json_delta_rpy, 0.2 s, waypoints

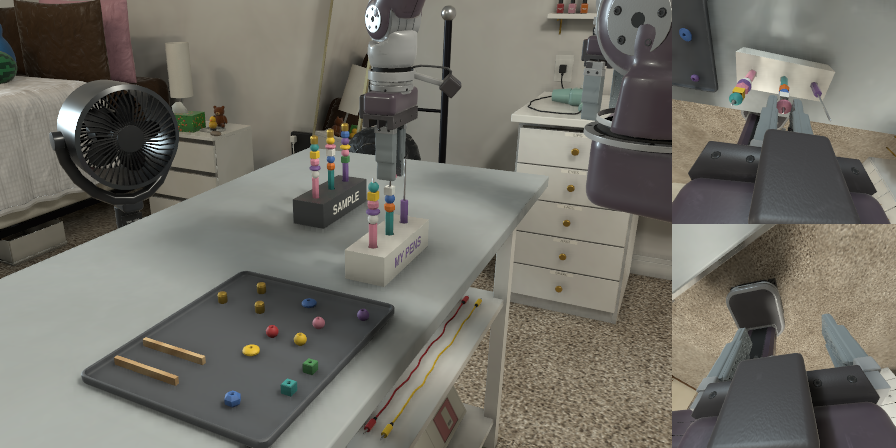R 313 -271 997, 0 0 -100, 0 -100 0, 94. L 469 108 935, 0 0 -100, 31 -95 0, 19. Base. Camera -163 826 1206, 68 -65 -35, -69 -72 -1

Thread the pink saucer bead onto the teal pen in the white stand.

{"right": {"position": {"x": 0.5, "y": 0.0, "z": -0.1}}, "left": {"position": {"x": 0.4, "y": 0.2, "z": -9.9}, "grip": 0.36}, "base": {"forward": 0.0, "left": -0.2, "turn_left": 0.0}}
